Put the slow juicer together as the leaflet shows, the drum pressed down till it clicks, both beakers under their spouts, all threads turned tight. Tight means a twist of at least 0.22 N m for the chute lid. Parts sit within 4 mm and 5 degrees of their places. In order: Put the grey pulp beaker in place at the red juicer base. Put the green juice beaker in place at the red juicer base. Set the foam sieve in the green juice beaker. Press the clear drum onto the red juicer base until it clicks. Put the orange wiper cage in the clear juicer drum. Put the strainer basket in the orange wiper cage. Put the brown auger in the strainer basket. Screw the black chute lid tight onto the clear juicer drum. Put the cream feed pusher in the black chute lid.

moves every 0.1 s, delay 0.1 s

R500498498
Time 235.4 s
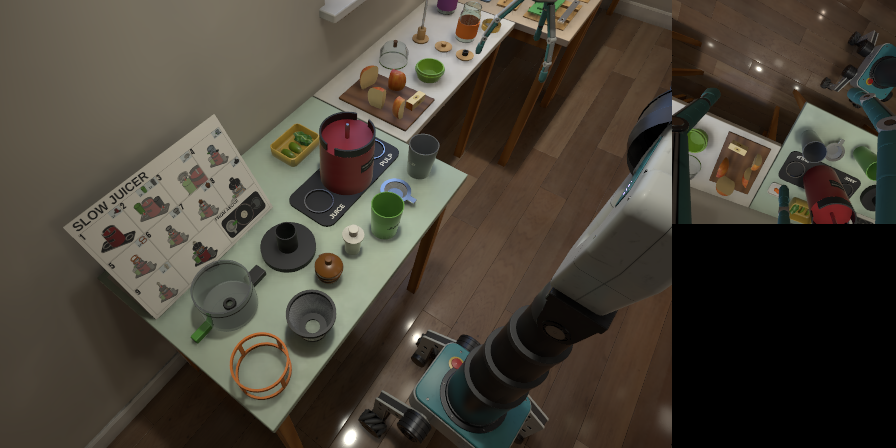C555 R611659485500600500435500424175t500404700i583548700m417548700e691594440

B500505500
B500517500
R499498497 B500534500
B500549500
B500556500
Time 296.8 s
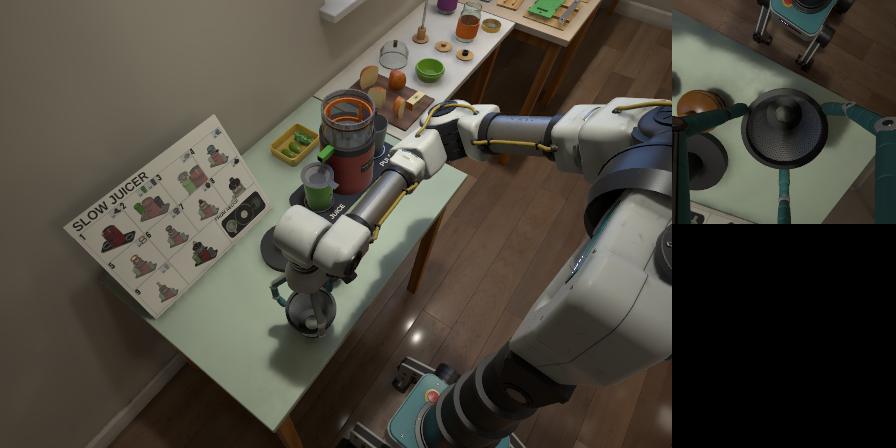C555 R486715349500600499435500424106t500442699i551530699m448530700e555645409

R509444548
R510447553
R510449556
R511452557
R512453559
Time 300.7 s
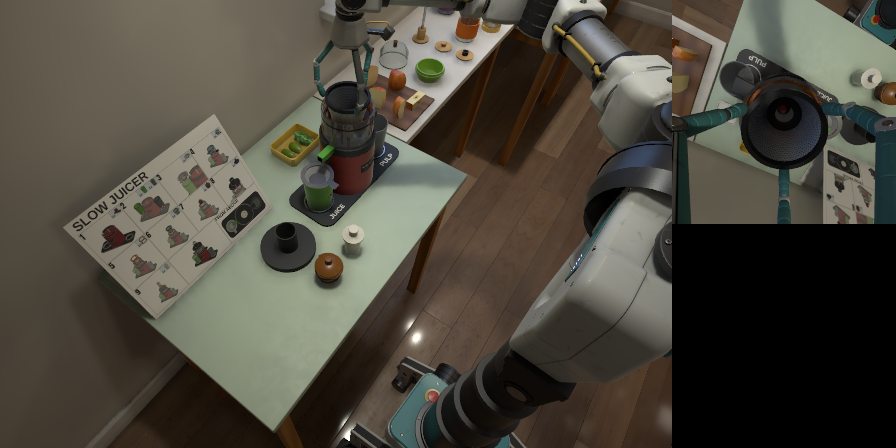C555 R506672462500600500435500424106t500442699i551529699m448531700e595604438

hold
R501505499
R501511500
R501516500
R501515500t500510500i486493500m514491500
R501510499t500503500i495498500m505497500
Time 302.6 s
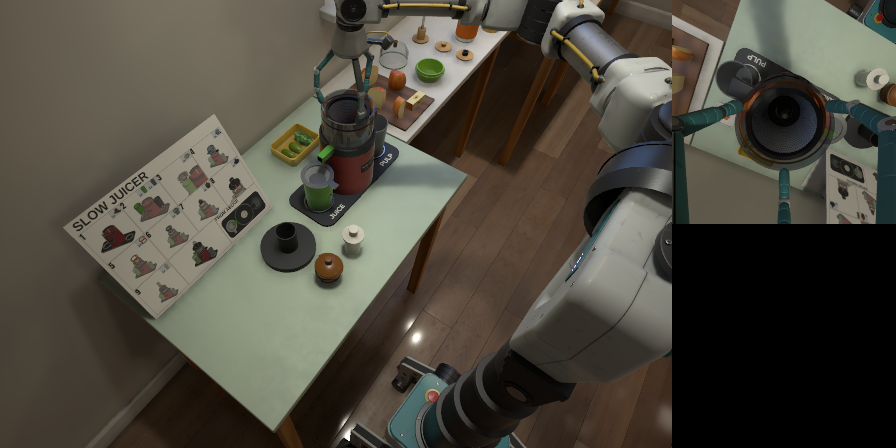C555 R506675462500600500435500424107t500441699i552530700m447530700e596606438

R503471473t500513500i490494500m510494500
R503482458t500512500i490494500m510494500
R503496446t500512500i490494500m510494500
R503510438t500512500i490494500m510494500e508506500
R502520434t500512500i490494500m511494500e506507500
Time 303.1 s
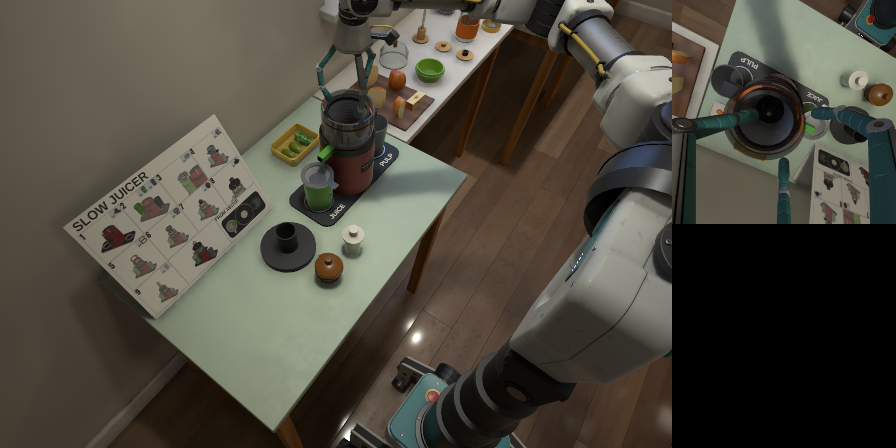C555 R507669449499600501435500424072t500460699i537521700m462522700e599605439

R500527435t500512500i489494500m511494500e501511499
R498532436t500511500i489494500m511494500
R496534437t500504500i490494500m510494500
R494536438t500504500i495497500m505497500
R491538439t500501500i499499500m501499500
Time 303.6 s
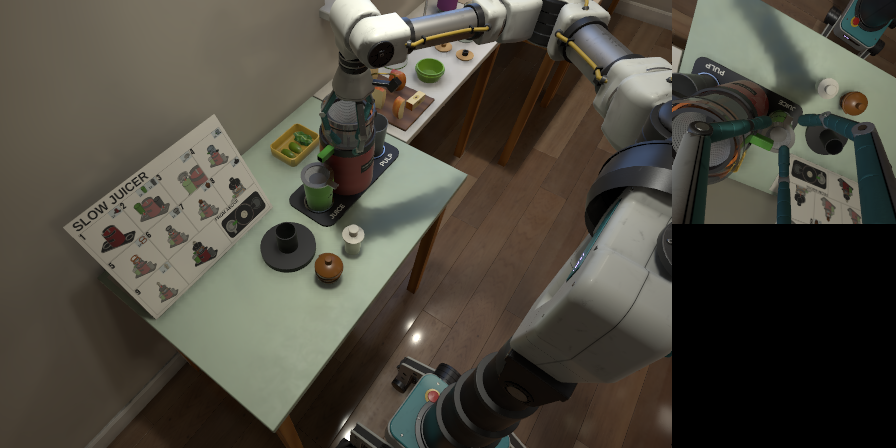C555 R506683422500600501435500424035t500475699i520512700m479512700e597610438

R489538441t500506499i494497498m505497498
R487540442t500501500i499499500m502499500
R486540443t500503500i495497499m506497499
R484541444t500499501i502501501m499501501e469526487
R483541444500501500500
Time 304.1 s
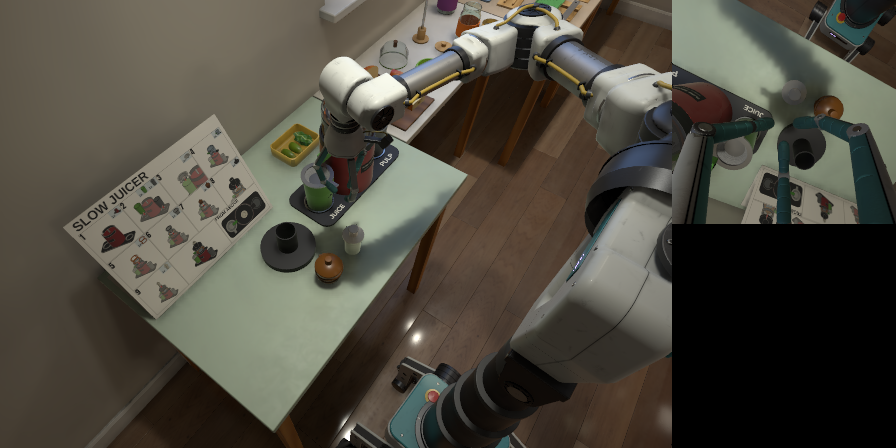C555 R501699399500600501435500424026t500480699i517509699m484510699e586621434

R482540446
R483538451t500499500
R486533459
R489527469
R493517480
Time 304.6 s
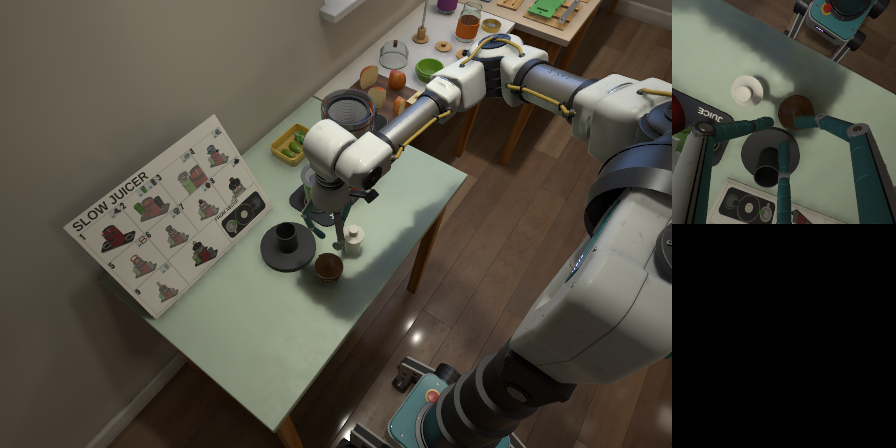C555 R495713382500600501435501424031t500478700i519511699m481511699e573631427

R497509490
hold
hold
hold
hold
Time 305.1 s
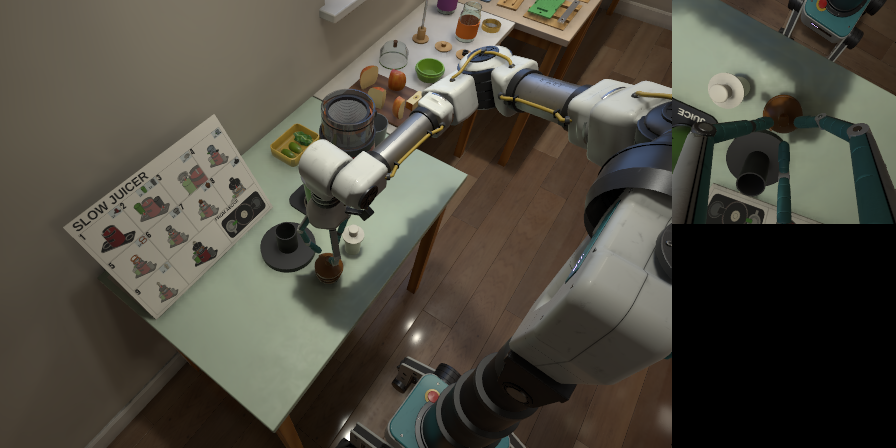C555 R494716379500600500435500424031t500478700i519511699m481511699e572633426

hold
hold
R500499499
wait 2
R500507499
R500515500
R500523500
R500525499
R500521499
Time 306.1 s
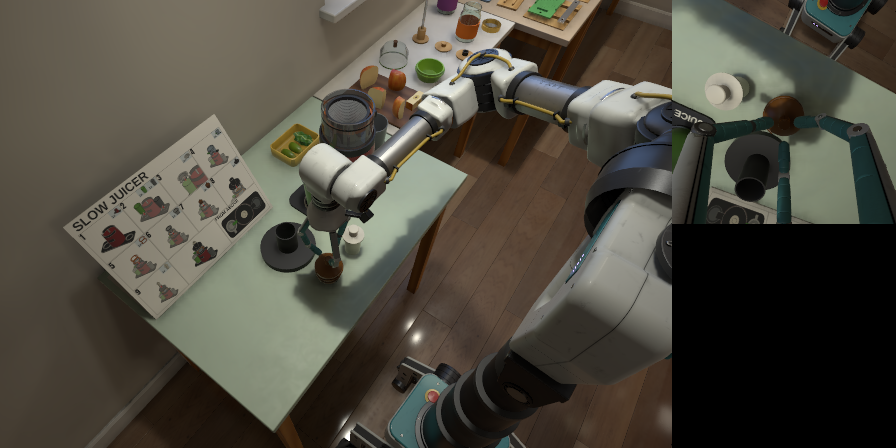C555 R494722379500600500434500424031t500478700i519511699m481511699e572636424

R500515499500500500500t500503500i498499500m502498500
R500509499t500505500i496498500m504497500
Rt500505500i496498500
R500502499t500505500i496498500m504498500
Rt500505500i496498500m504498500
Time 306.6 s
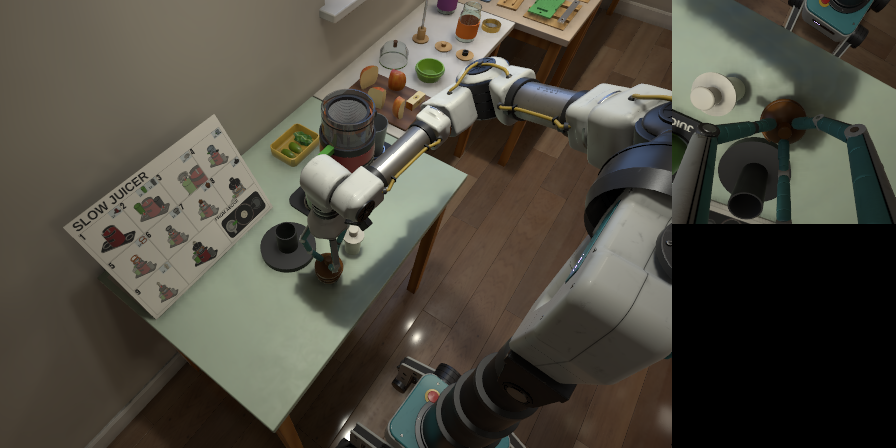C555 R494726379500600500435500424021t500483700i515509699m485508699e573638423

Rt500505500i496498500m504498500
Rt500505500i496497500m504498500
Rt500503499i496498499m504498499
Rt500507497i491495496m509495496
R500493499500499500500t500511496i486492494m514492494
R500482499500497500500t500511496
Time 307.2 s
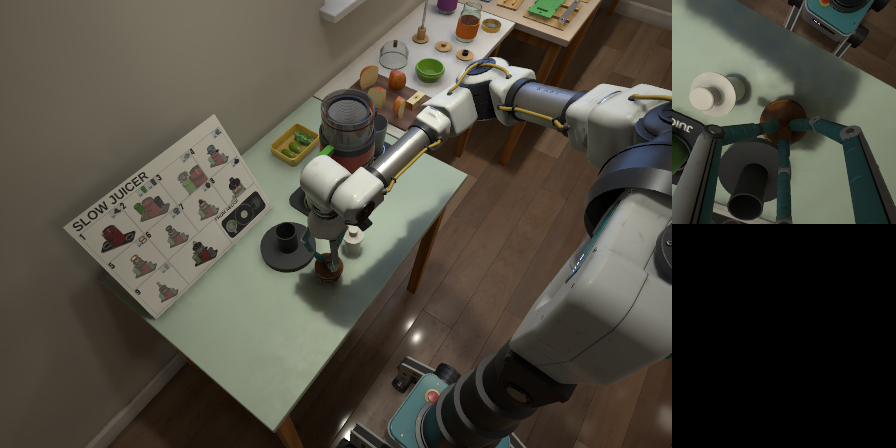C555 R494726379500600500435500424013t500488699i512507699m489507699e573638423

R500466502500495500500t500510496e501479509
R501450506500493500500
R502439512500492500500i487491494
R503434519500492500500
R505434525500492499500
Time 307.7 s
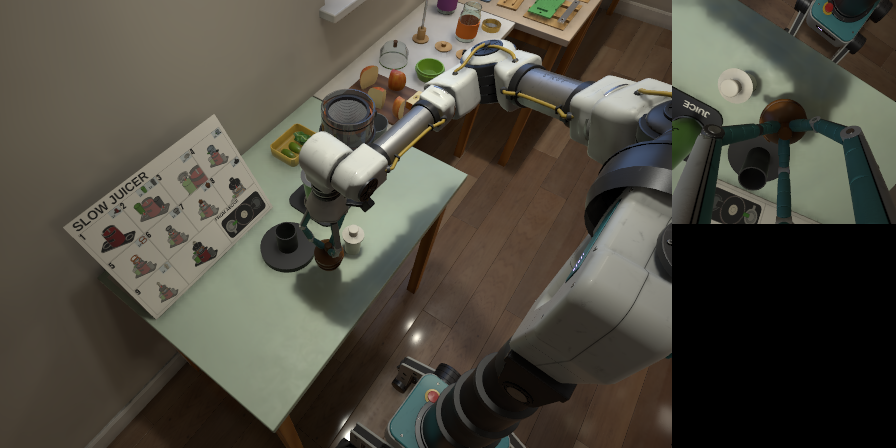C555 R495706384500600500442500418013t500488699i512507699m489507699e574627428

R505435531500492499500
R506438536500491499500
R506441541500491500500
R507444544500491500500
R508447548500491500500
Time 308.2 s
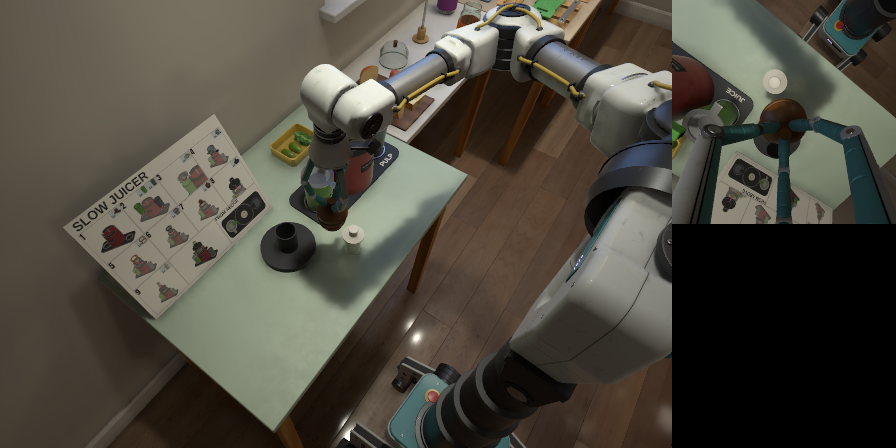C555 R497683400500600500453500412013t500488699i512507699m489507699e581614434

R508450551500492500500e523469510
R509452553500492499500
R508454555500492500500
R509456556501491500500
R509459558501491500500
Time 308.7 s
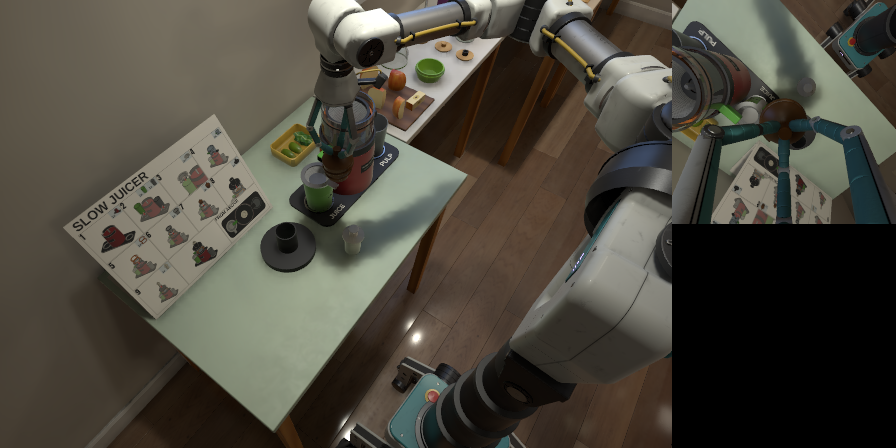C555 R500666420500600499462499408013t500488699i512507699m489507699e590603437

R509461559501491500500
R510463560500492499500
R510465561500491500500
R510472562501491500500
R510481561501491500500e503490501
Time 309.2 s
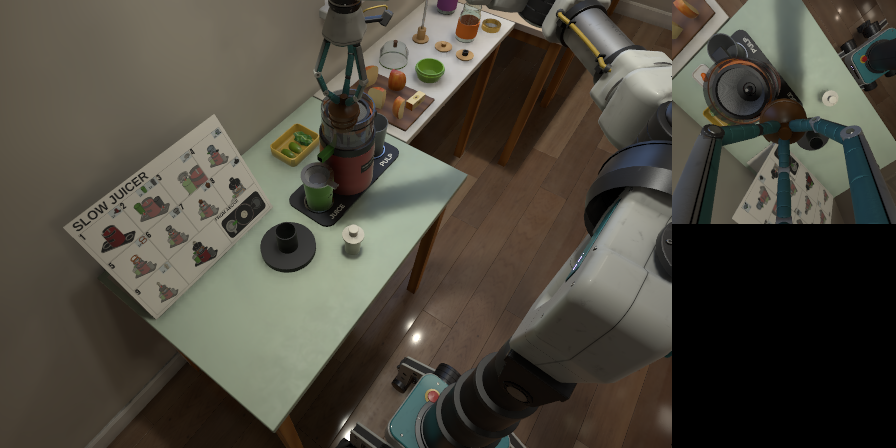C555 R504652447500600499475499403013t500488699i512507699m489507699e594597438

R508495554501492500500
R507512543501492500500
R505530529501492500500
R503544516501493500500
R502547507501495500500
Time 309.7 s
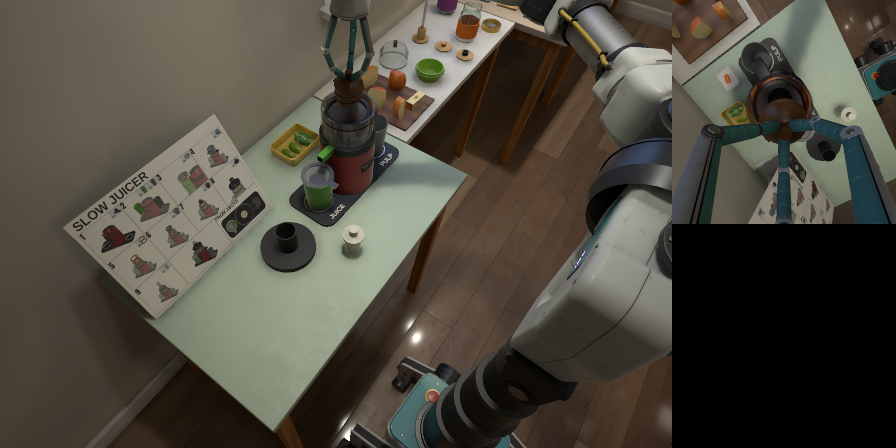C555 R506658462500600499485499401013t500488699i512507699m489507699e594599438

R500543501501497500500
R500530498
R500516497
hold
hold
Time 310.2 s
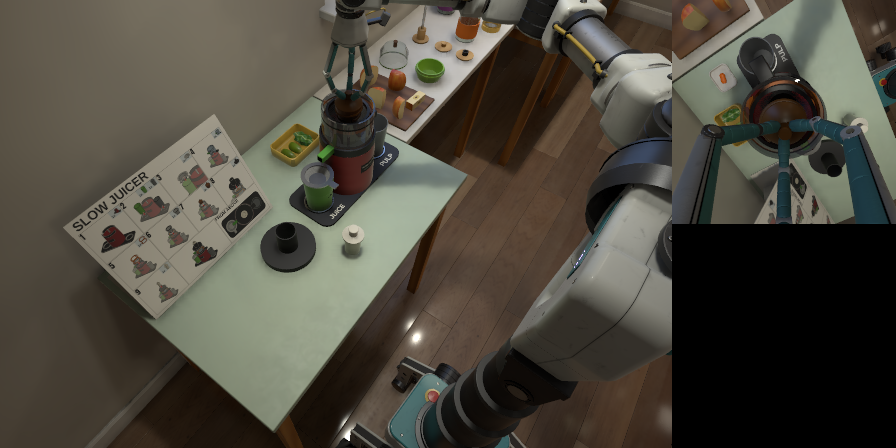C555 R506671462500600500487500401013t500488699i512507699m489507699e595604438

hold
Rt500509497m514492494
hold
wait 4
R500499497
R499501497500499500500
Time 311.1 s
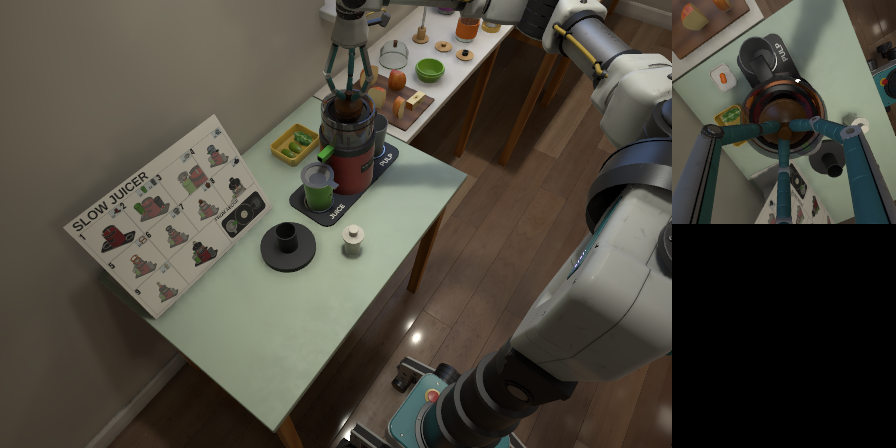C555 R506671462500600500487500401013t500488699i512507699m489506699e595604438

R499503497
R499504498
R499505498500499500500
R500505498
R500505498500499500500e501500500
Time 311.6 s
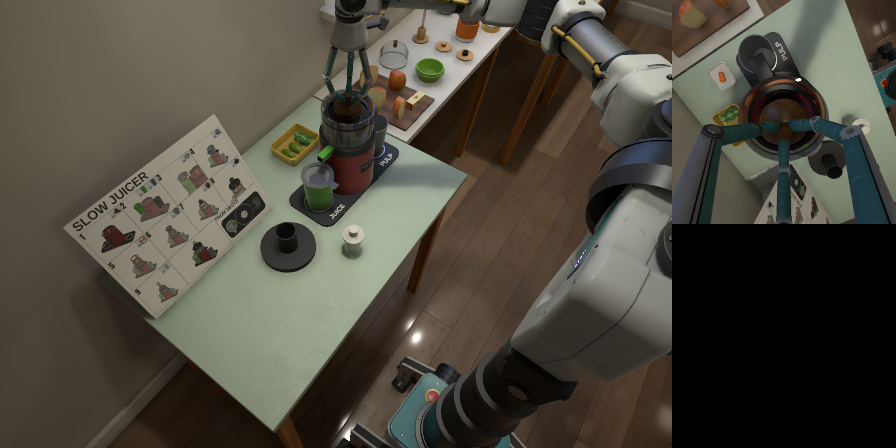C555 R506673462500600500489500401013t500488699i512507699m489506699e595605438

R500505498
R500504498
R500504498
R500504498
R500505498
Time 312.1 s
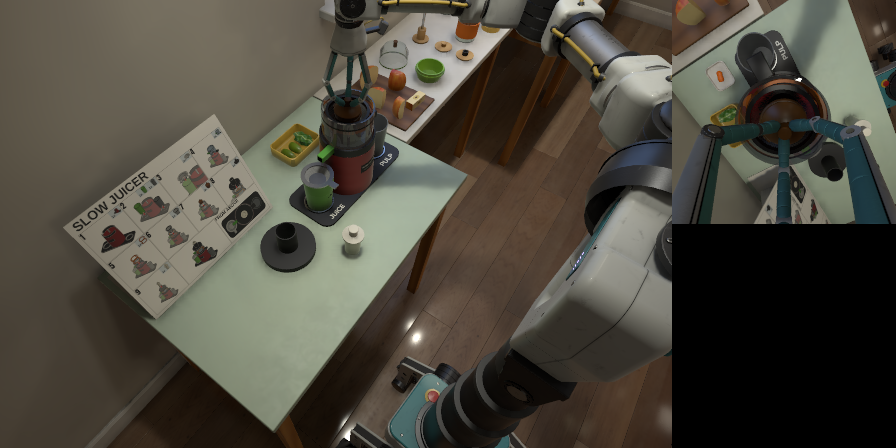C555 R506676462500600500489500401013t500488699i512507699m489506699e595606438

R500505498
R500505498
R500505498
R501506498
R501505499
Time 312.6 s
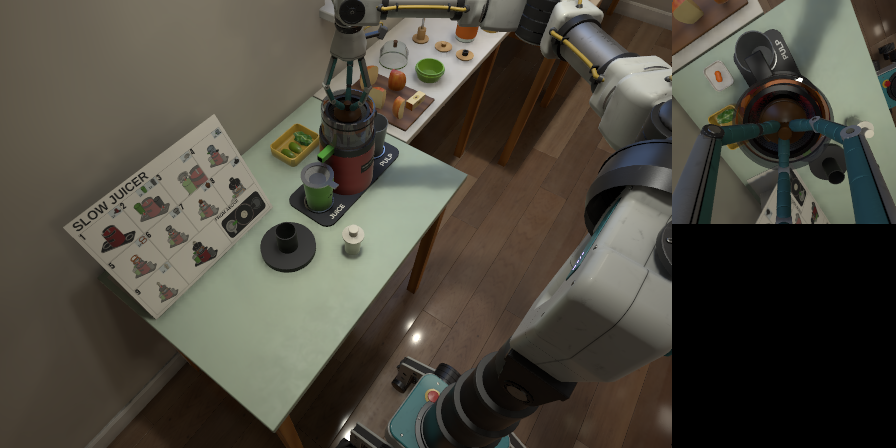C555 R506679462500600500489500401013t500488699i512507699m489506699e595607438

R501505499
R501505499
R501505498
R501505498
R500505498
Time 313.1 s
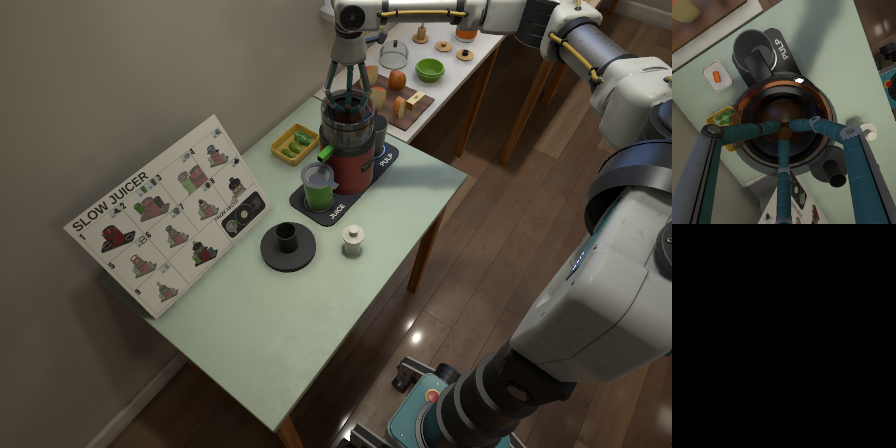C555 R506682462500600500489500401013t500488699i512507699m489506699e595608438

R500504498
hold
hold
hold
Rt500505499i493495498m507496498
Rt500501500i500500501m500500501
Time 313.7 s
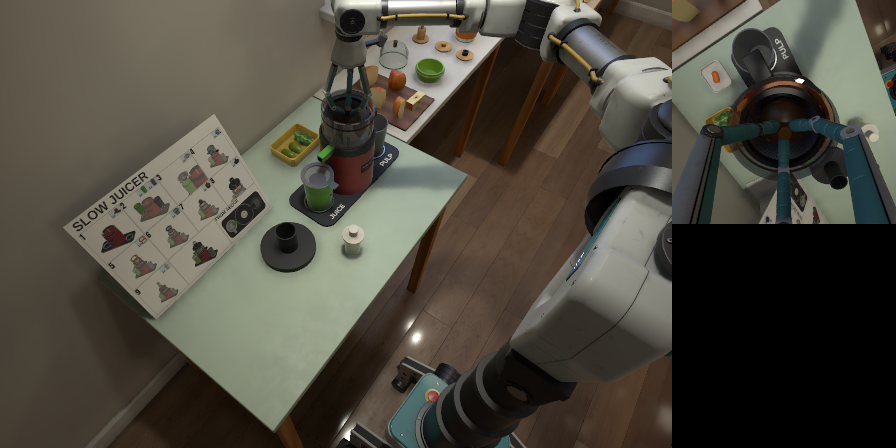C555 R506683462500600500489500401013t500488699i512507699m489506699e595609438

Rt500499500i501501500m499501500
R500498498t500501499i499500499m501500499
R500487498t500500499i500500499m500500499
R500474497t500499500i501501500m499501500
R496462492501500501500t500493500i506504500m494504500
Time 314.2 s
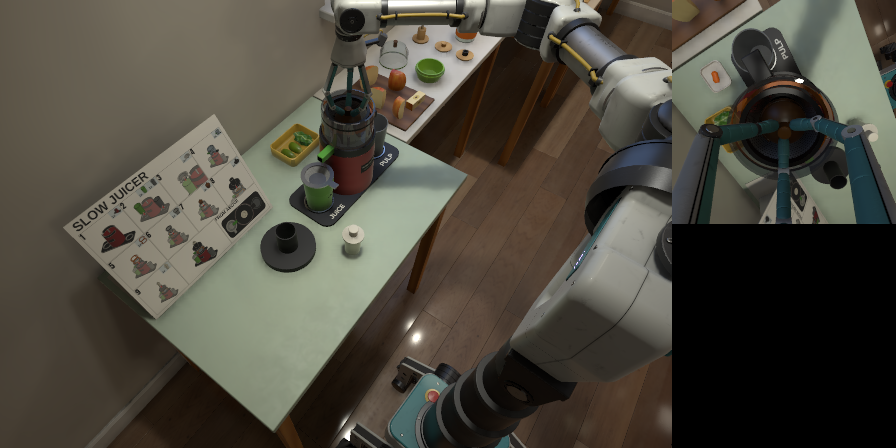C555 R506681462500600500489500401017t500485699i514508699m487507699e595608438

R492460484t500485500i511506500m489507500
R482470470t500483500i514508500m486508500e489489499
R474484456t500484500i515509500m485509500e481495497
R467501445t500489500m489507500e475502495
R464513440e469509493
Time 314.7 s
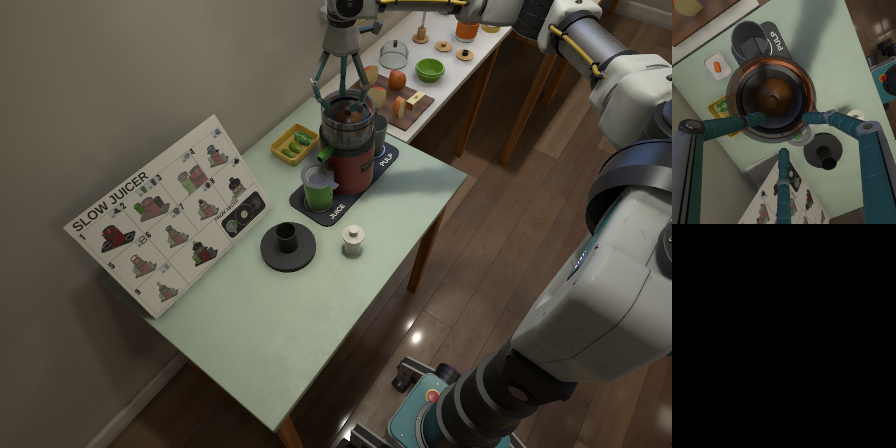C555 R497671448500600501489501401064t500461699i533519699m467519699e590604437

R463523439i502501500e468512492
R463529439499499500500
R464533439
R465535440
R466538442
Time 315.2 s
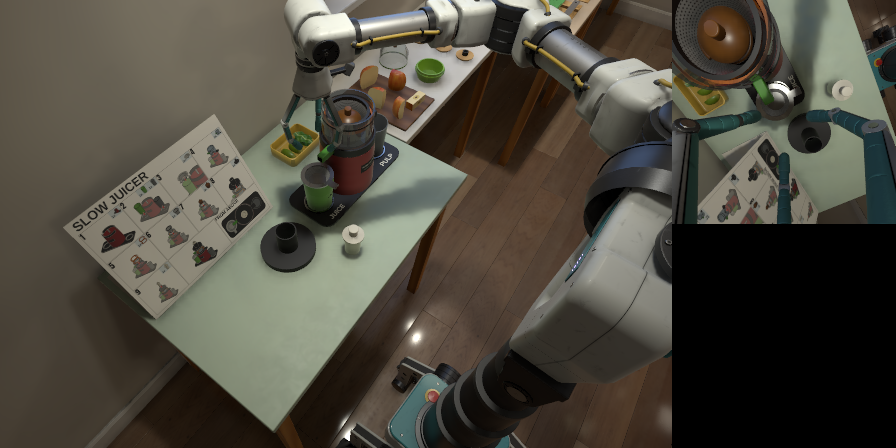C555 R484682427500600500490500401066t500460699i534520699m466520699e576610433

R466540444
R468545446
R469548449e466524477
R474552455e469527476
R478554462e473528476
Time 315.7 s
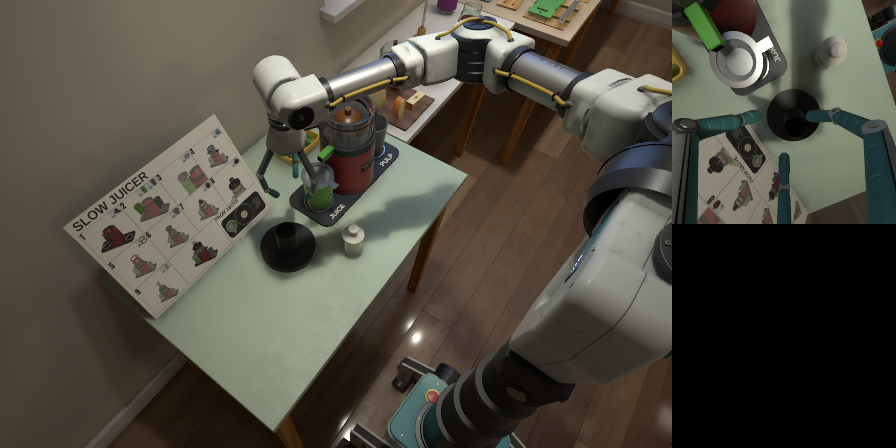C555 R470703405500600500490500400066t500460699i534520699m466520699e561620424

R485551473e482527480
R491543483
R496528491
hold
hold
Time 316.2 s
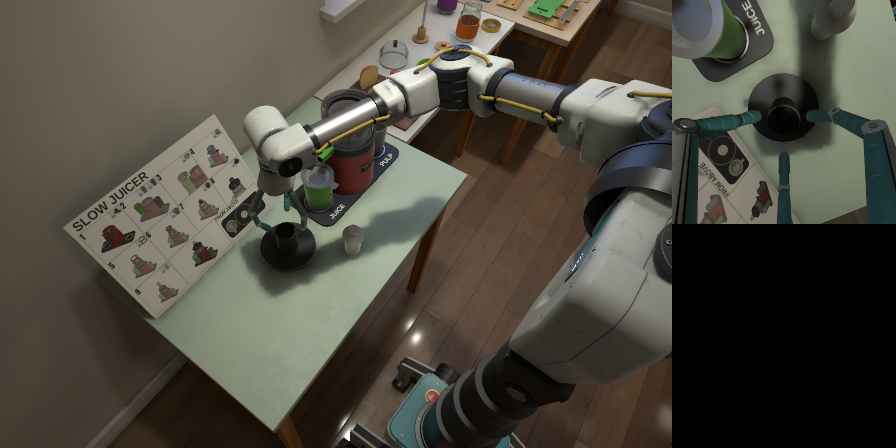C555 R467716399500600500490500400066t500460699i534520699m466520699e556628418

hold
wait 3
R500499500
hold
hold
hold
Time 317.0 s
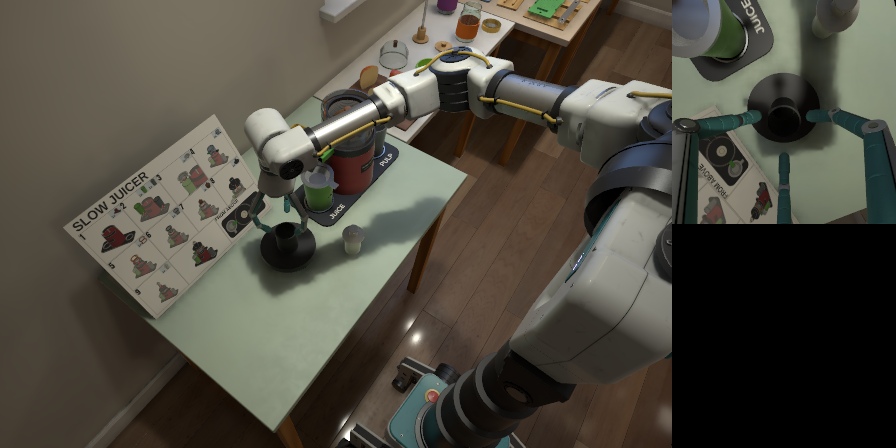C555 R467717400500600500490500400066t500460699i534520699m466520699e556628418

R500508499501500500500
R500518499
R500528498
R500531499
R501527499
R500519499
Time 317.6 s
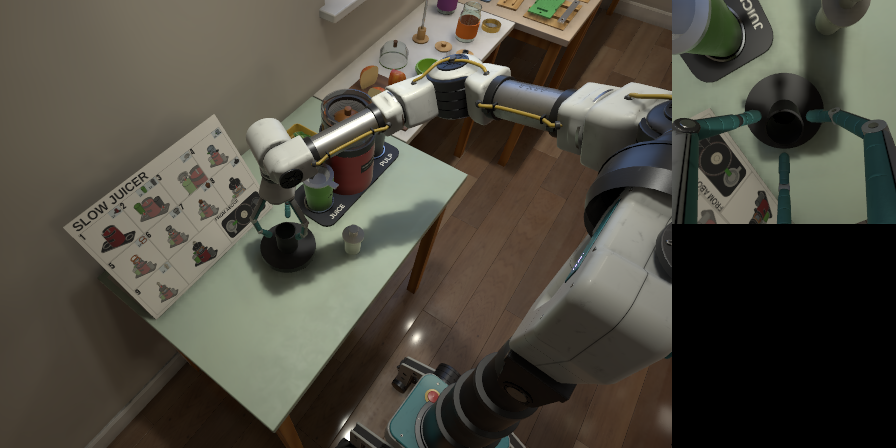C555 R467725400500600500490500401066t500460699i534520699m466520699e555633416

R501511498
hold
hold
Rt500502500i498499500m502499500
R500499499t500508500i493496500m507496500
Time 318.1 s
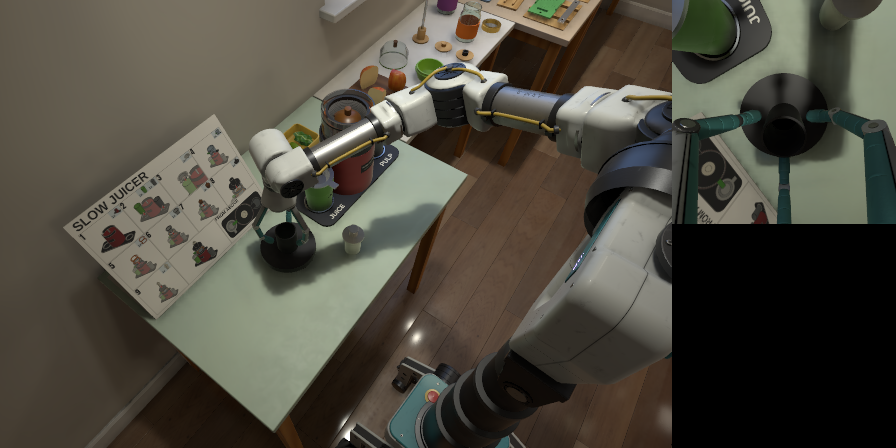C555 R467729400500600500490500400066t500460699i534520699m466520699e555634415

R500500499t500511500i490494500m510494500
Rt500511500i490494500m510494500
Rt500501500i499499500m500499500
Rt500509498i485492496m514492496
Rt500521493i471484489m528484489
Rt500530490i462478484m538478484
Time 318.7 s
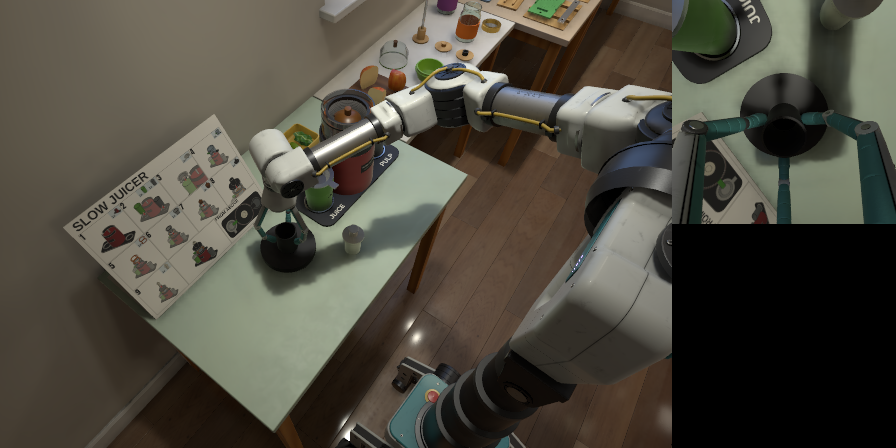C555 R467730400500600500490500400048t500470699i527515699m474515699e555635415

Rt500528491
hold
hold
R500486499
R500472500500500499500
R501452501
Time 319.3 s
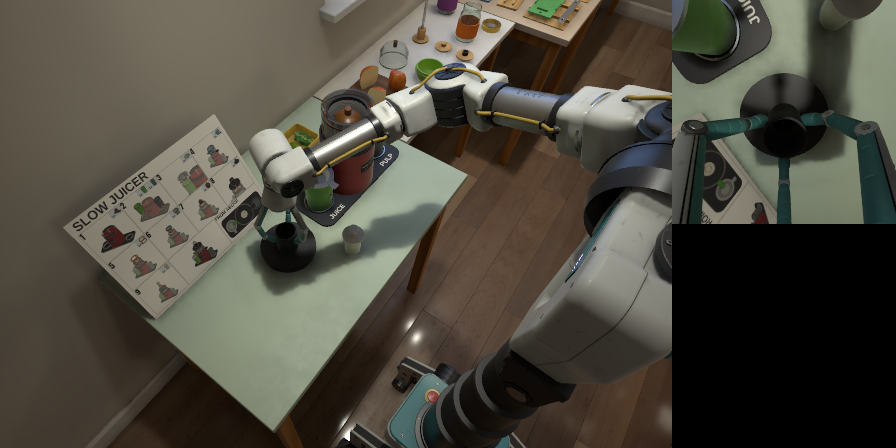C555 R467727400500600500490500400047t500471698i526515699m474515699e556633416

R503438503e504469516
R505429505e506465518
R507424509e509462519
R509424512i462479485m538479485e512463518
R512425516e512463517
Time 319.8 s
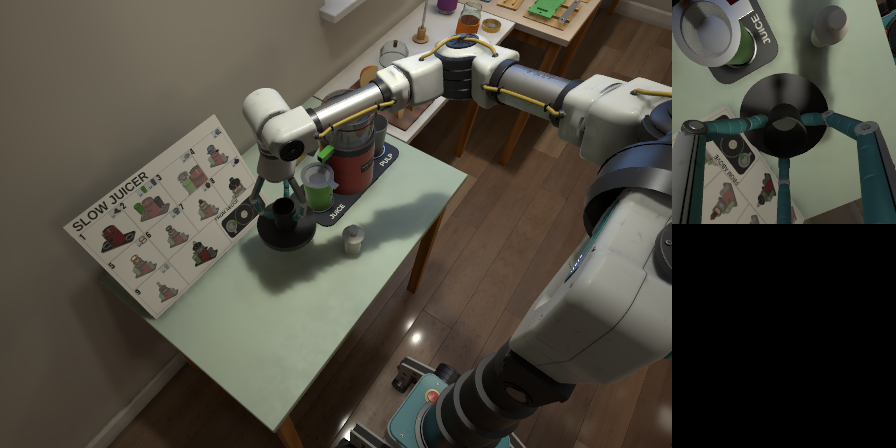C555 R469701403500600500490500400047t500471698i526515699m474515699e558620423

R515428522e516465517
R518431527e521466517
R523435534
R526439539
R530446545
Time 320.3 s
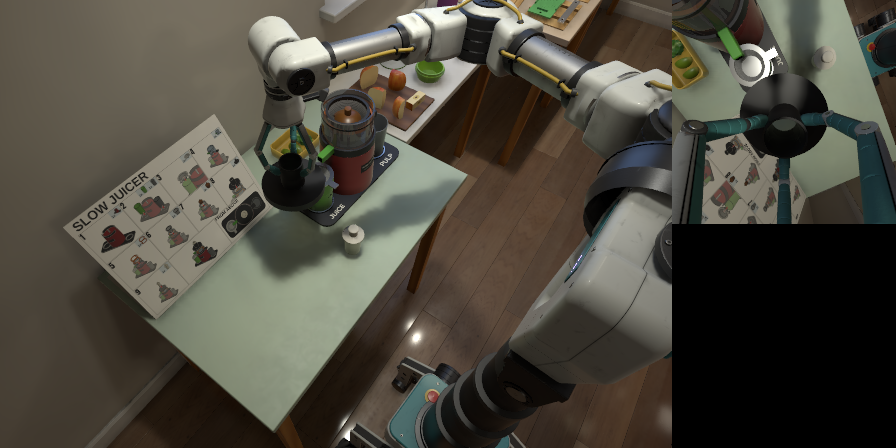C555 R477672416500600500490500400047t500472698i526515699m474516699e567607430

R532453549
R535461554
R537468557t500526492i461479484m538480485e536483513
R539475560
R539481561
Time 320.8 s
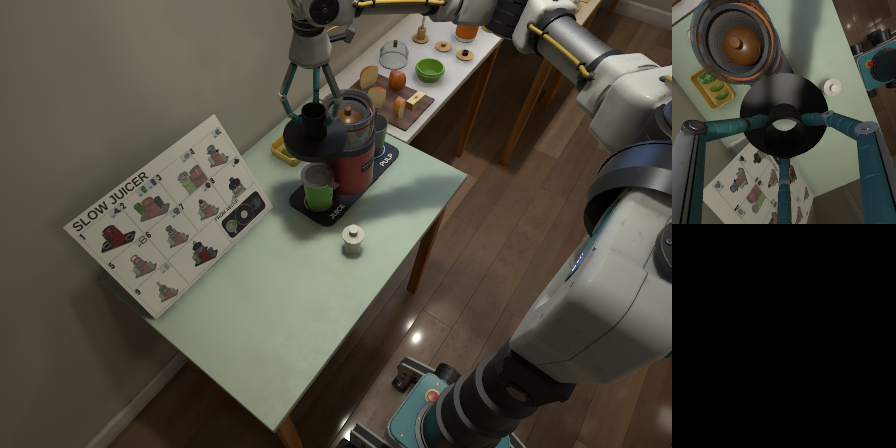C555 R492658439500600500490500400047t500472698i526515699m474516699e581599435

R539486561
R538490559
R533495551
R527500540
R517509525e511502502
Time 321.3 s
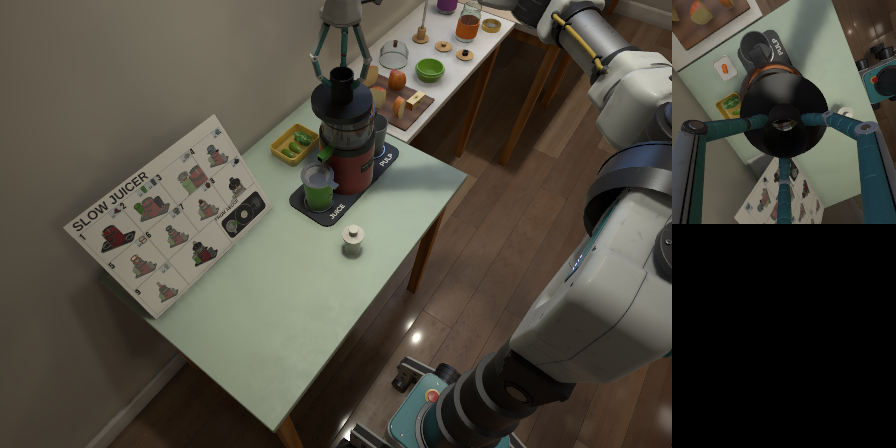C555 R504656459500600500490500400047t500472698i526515699m474516699e592599438

R508515511
R503514502
hold
Ri461480484
R500499498
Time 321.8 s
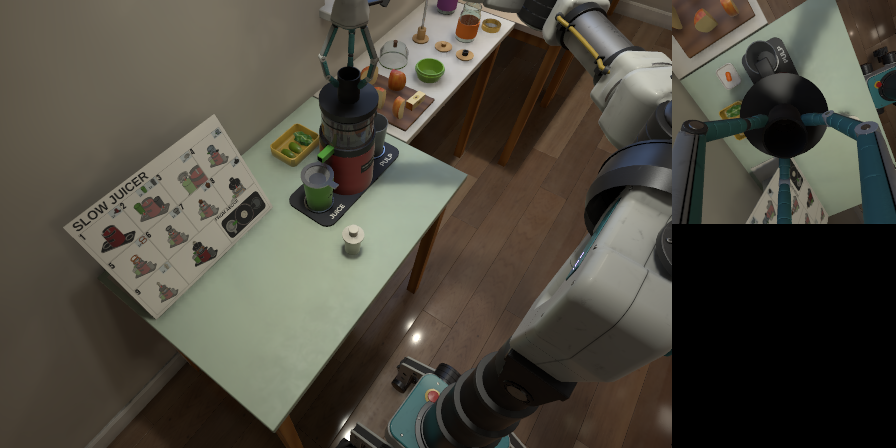C555 R506661462501600500490500400047t500472698i526516699m474516699e594600438

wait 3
R500502498
R500506498500500501500
R499510498
R500511499
R500511499m539480485
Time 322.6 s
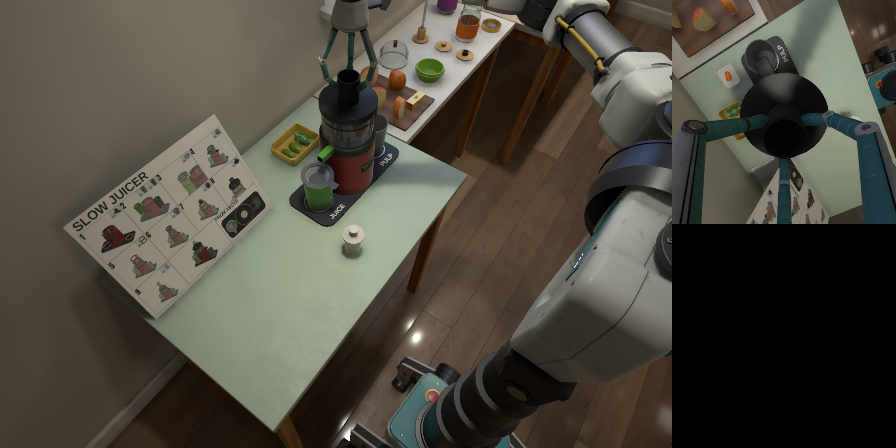C555 R506663462500600500490500400047t500472698i526516699m474516699e595601438

R500509498
R500506498
hold
hold
R499501498500513500500
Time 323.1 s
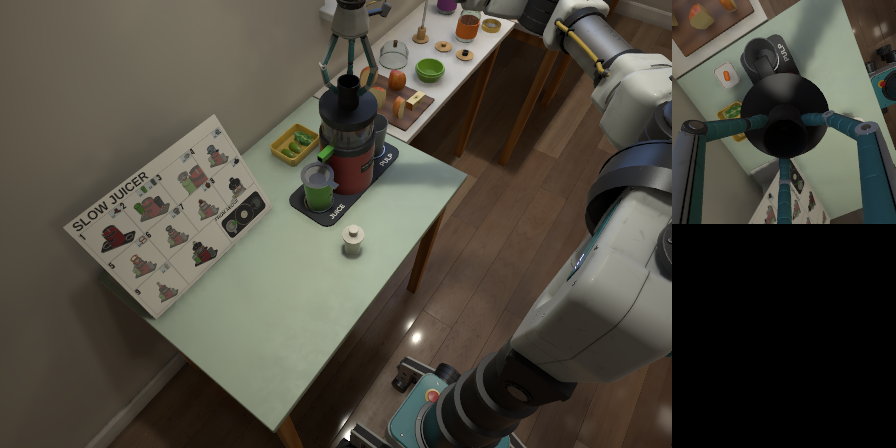C555 R506666463500600500490500400047t500472698i526516699m474516699e595602438

R499501498500528500500
R499501498500548500500i460482484
R500501498500561500500e501502500
R499501498500570500500
R499501498500574500500
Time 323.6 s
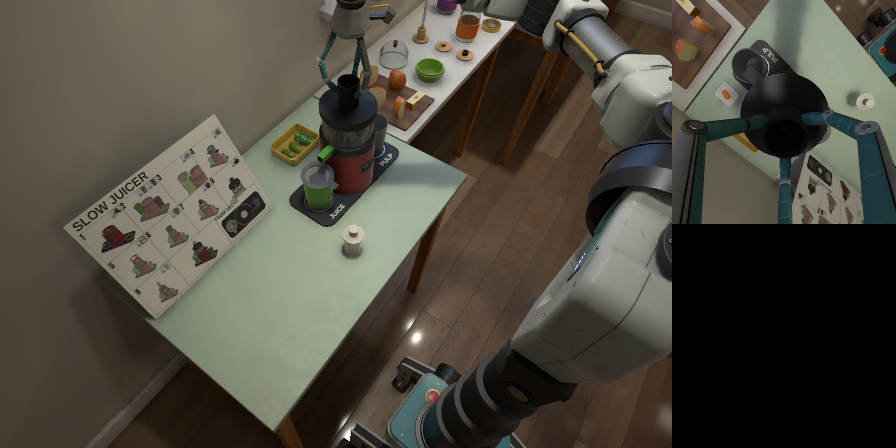C555 R506666463500600500444500417047t500472698i527515699m475517699e595603438

R499500498500575500500e499502500
R499500498500575500500
R499500498500575500500
R499500498500576500500e499502500
R498499499500576500500
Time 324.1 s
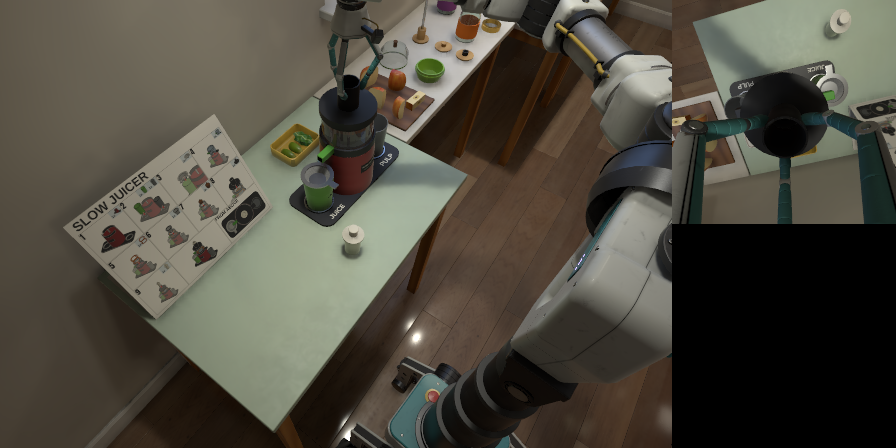C555 R506666462500600500400500504047t500472698i527515699m475516699e595604438

R498499499500576500500i459483484
R498499499500576500500
R499499499500573500500e498502500
R499499500500562500500
R499498500500548500500
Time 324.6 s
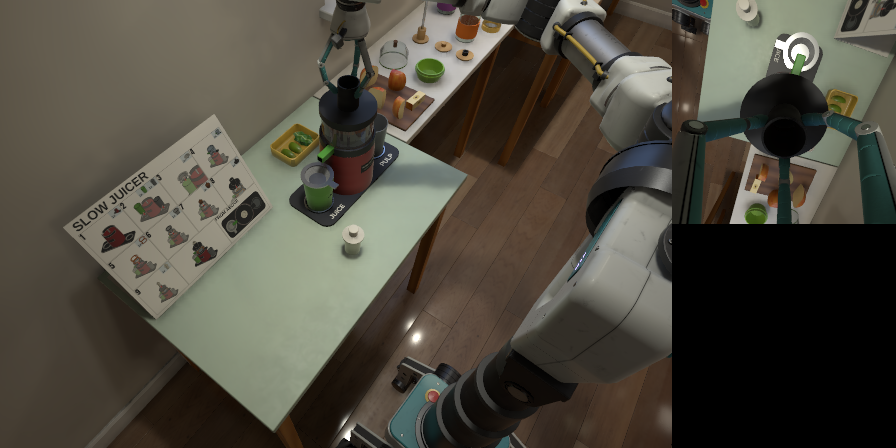C555 R506667462500600500451500587047t500471698i526516699m474516699e594605438

R499498500501537500500
R499498500501532500500
R499498500501530500500
R499498500500530501500
R499498500500530501500t500526493i458485484m537478485e502500500
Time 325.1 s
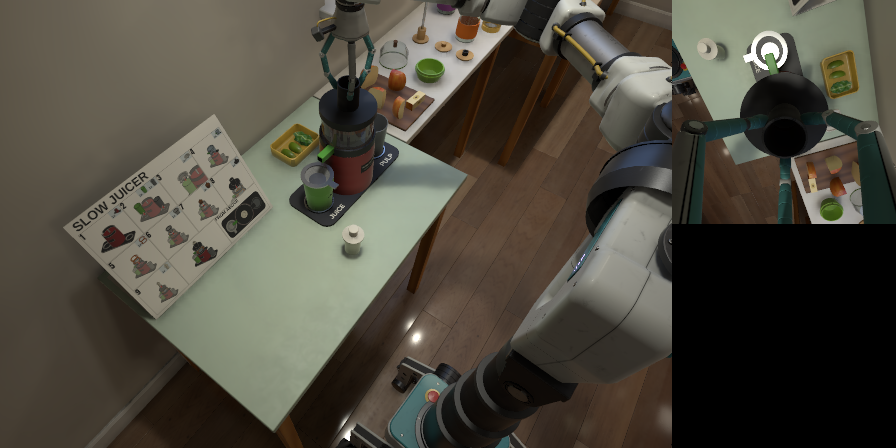C555 R506667462500600500502500600047t500471698i527514699m475517699e594606438

R499498500500529501500
R499498500500524500500i457487484m536477485
R499498500500519500500
R500498499500499500500i455489484m534474485
Ri454491484m532472485
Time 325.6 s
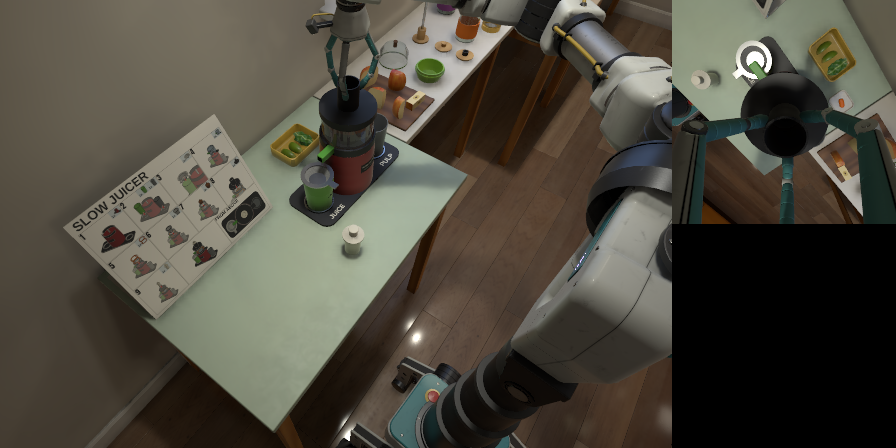C555 R506667462500600500529500596047t500471698i529512699m478520699e594605438

hold
Ri454491484m533472485
hold
R500499499t500521494i460490486m529477488
Rt500509498i483496496m513490496
Rt500499500i501499500m500501500
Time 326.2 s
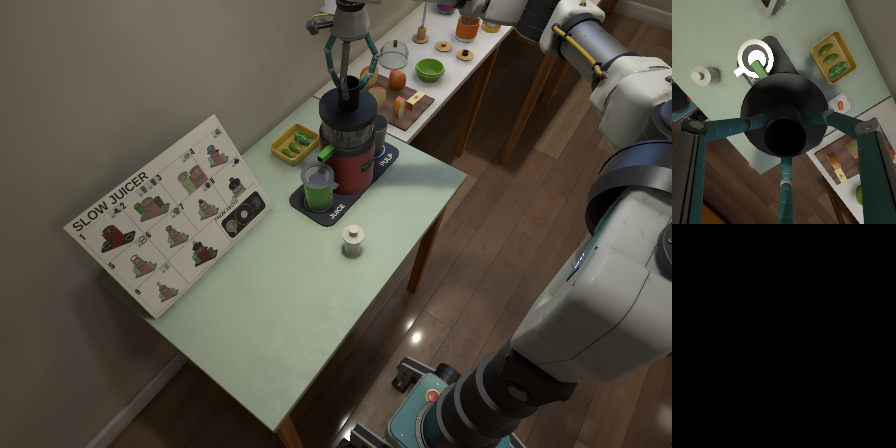C555 R506667462500600500522500598048t500471698i528515699m476518699e594606438

Ri501499500m499501500
Rt500499500i501501500m498501500
Rt500499500i501502500
Rt500496500i503503500m496502500
Rt500492500i504504500m494501500
Rt500493501m494500500
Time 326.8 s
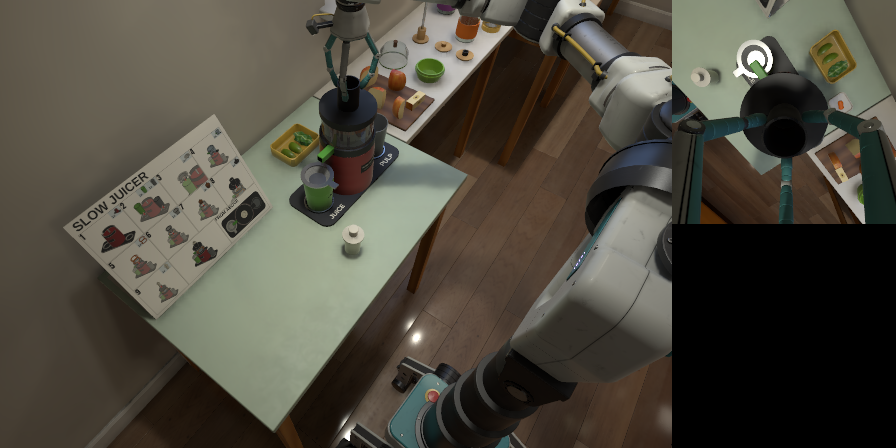C555 R506667462500600500523500597057t500466698i532516699m472521699e594606438

hold
R501494498m498499501
R501484498i500501500
R500472497t500504500i496499500m503497500
R499463494t500510500i491496500m509495500
